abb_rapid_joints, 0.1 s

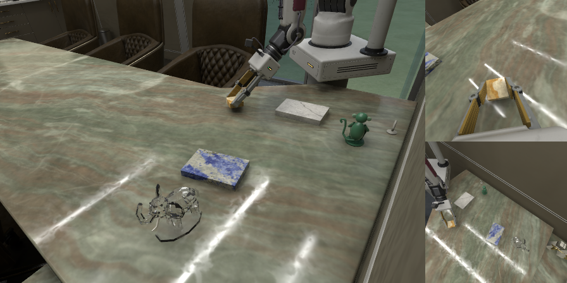R joints -40 41 139 -147 45 0, 464 233 45, 70 9 -71, 13 -99 0, 49. Camera 601 1060 450, -4 -82 -57, -99 11 -8
MoveAbsJ [-39.8,40.8,139.2,-147.4,45.1,0.1], vmax, fine, tool0;
g_MoveTo 48.8;

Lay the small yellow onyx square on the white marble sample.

MoveAbsJ [-48.5,37.1,142.5,-137.6,44.9,-0.2], vmax, fine, tool0;
g_MoveTo 39.1;
